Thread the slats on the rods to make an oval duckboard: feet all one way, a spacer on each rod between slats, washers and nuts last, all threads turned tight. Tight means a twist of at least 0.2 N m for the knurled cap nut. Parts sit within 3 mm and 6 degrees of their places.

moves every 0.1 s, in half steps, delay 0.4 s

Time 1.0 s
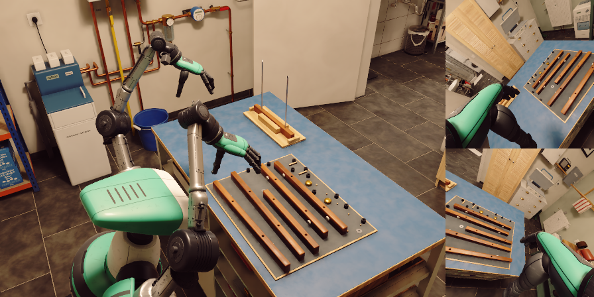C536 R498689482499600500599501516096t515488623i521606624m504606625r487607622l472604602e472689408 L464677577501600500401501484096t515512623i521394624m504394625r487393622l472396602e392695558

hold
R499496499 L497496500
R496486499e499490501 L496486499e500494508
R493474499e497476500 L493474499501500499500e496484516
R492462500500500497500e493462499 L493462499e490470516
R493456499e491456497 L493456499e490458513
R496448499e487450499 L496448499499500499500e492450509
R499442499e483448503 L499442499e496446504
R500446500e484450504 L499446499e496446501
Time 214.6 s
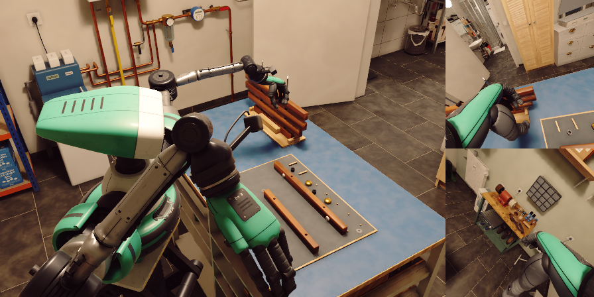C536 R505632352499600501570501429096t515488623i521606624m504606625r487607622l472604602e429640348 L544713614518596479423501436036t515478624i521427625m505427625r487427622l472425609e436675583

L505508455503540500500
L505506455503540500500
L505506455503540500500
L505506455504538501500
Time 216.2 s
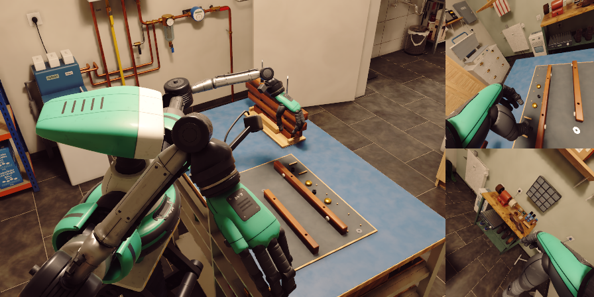C536 R505632352499600501570501429096t515488623i521606624m504606625r487607622l472604602e429640348 L548720576492598483410500544036t515478624i521427625m505427625r487427622l472425609e450683585

hold
hold
L501502482500516500500
L503506463503532500500
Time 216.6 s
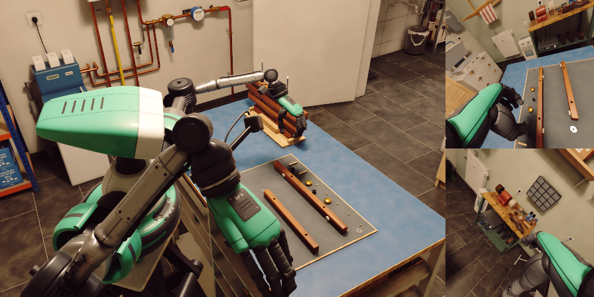C536 R505632352499600501570501429096t515488623i521606624m504606625r487607622l472604602e429640348 L548721574491598484414500551036t515478624i521427625m505427625r487427622l472425609e452683585

L505508452504538499500
L505508452503538497500
L504508453501540499500
L502508455501540499500
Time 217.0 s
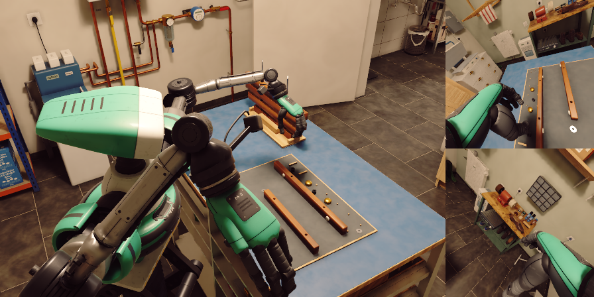C536 R505632352499600501570501429096t515488623i521606624m504606625r487607622l472604602e429640348 L548721572490598485418500557036t515478624i521428625m505427625r487427622l472425609e454683585

L504508453501540499500
L504506453503540497500
L504506453503540497500
L504506453500540497500
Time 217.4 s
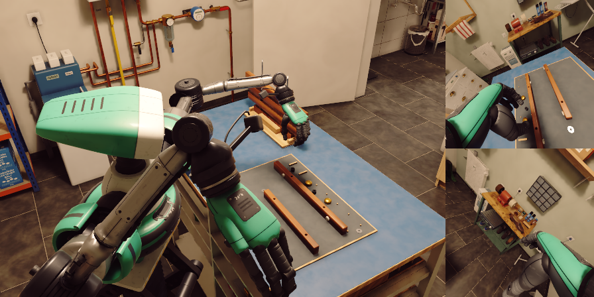C536 R505632352499600501570501429096t515488623i521606624m504606625r487607622l472604602e429640348 L549723562488599490437500577036t515478624i521428625m505427625r487427622l472425609e461683584

L504508453500540497500
L504508456500538497500
L505510460500538497500
L505514466500540497500
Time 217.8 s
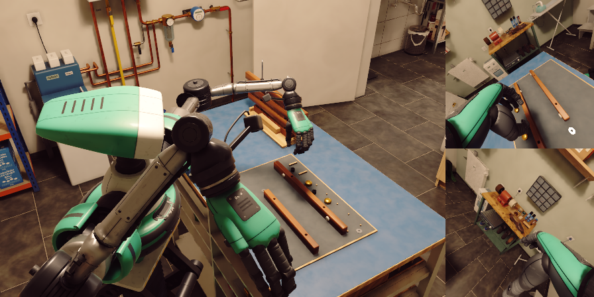C536 R505632352499600501570501429096t515488623i521606624m504606625r487607622l472604602e429640348 L550724553488599495461500592036t515478624i521428625m505427625r487427622l472425609e469683582

L507520473500540497500
L510524482500540497500
L511530491500540497500
L513536498500538497500
